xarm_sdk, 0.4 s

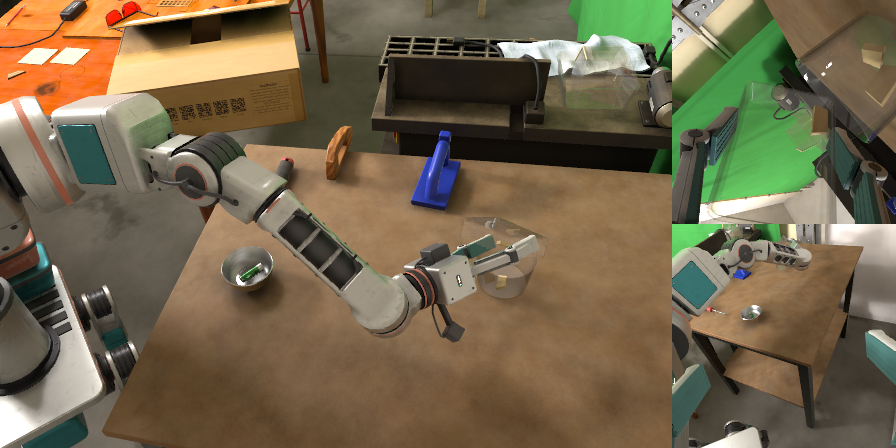R 389 -96 1274, 23 86 -46, 97 -24 5, 144. L 678 870 958, -1 99 -14, -79 -9 -60, 89. Camera 1114 321 1712, -62 33 -71, 54 84 -8
right.set_servo_cartesian([388.7, -95.8, 1274.4, 173.9, -62.7, 81.8])
right.set_gripper_position(849)
left.set_servo_cartesian([677.7, 869.7, 957.8, -102.6, 51.8, -9.5])
left.set_gripper_position(526)

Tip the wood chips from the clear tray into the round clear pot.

right.set_servo_cartesian([388.4, -95.9, 1274.4, 173.9, -62.7, 81.8])
left.set_servo_cartesian([678.0, 868.8, 957.9, -101.1, 52.6, -8.3])
left.set_gripper_position(501)
